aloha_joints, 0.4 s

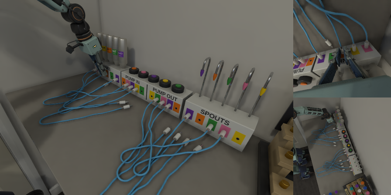R joints -51 42 -37 92 26 35 6, 613 231 930, 36 0 -93, -1 100 0, 12. Torso joints 336. Base. Camera 220 -419 1227, 65 56 -52, 68 -74 6
[-0.882, 0.731, -0.638, 1.601, 0.459, 0.619, 0.097, 0.09, 0.336, 0.000, 0.000, 0.000]

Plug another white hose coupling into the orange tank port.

[-0.887, 0.722, -0.636, 1.624, 0.460, 0.577, 0.095, 0.00, 0.335, 0.001, 0.000, -0.001]
